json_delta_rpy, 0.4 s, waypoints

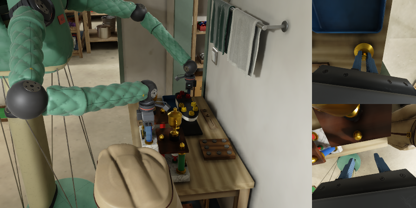R 562 -432 213, 0 0 -100, 9 -100 0, 59. L 847 271 39, 0 0 -100, 15 99 0, 14. Base. Camera 549 -1619 980, 4 88 -46, 100 -4 0

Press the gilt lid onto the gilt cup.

{"right": {"position": {"x": 0.4, "y": 0.0, "z": -0.7}, "rotation": {"roll": -0.2, "pitch": 0.3, "yaw": 0.5}}, "left": {"position": {"x": -3.0, "y": -3.7, "z": 27.7}, "rotation": {"roll": -0.5, "pitch": -0.6, "yaw": 0.0}, "grip": 0.00}, "base": {"forward": 0.0, "left": -0.1, "turn_left": -0.1}}
